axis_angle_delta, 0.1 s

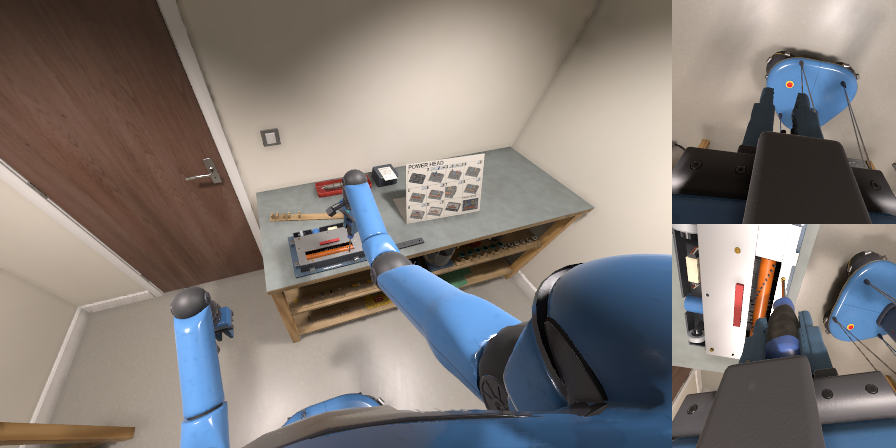R 664 -242 1056, 0 0 -100, -91 -42 0, 30. L 414 235 1005, 0 0 -100, 0 -100 0, 22. Base. Head -16 49. Camera 104 -21 1767, 63 -18 -76, -28 -96 0

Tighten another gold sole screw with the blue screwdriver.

right position: -0.1 0.0 -0.1; rotation: 0.00 0.00 -1.00 28.5; gripper: 0.0
left position: 0.1 0.0 0.0
